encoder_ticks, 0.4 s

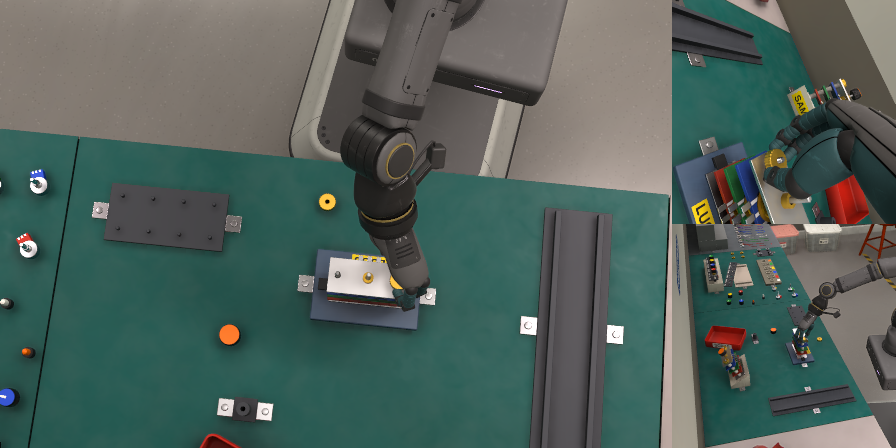R joints -51 6 -53 113 43 34 -69, 498 61 112, 9 -8 -99, 80 60 3, 15, tips 11 27 103, 19 53 106, 3 55 106. Torso joints 430. Base. Camera 703 50 1344, -20 -6 -98, -27 96 -1
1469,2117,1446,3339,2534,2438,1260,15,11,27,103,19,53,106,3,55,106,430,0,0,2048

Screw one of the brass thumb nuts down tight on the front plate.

1279,2064,1402,3378,1792,2348,2314,0,16,46,96,17,35,98,4,41,100,429,0,0,2048
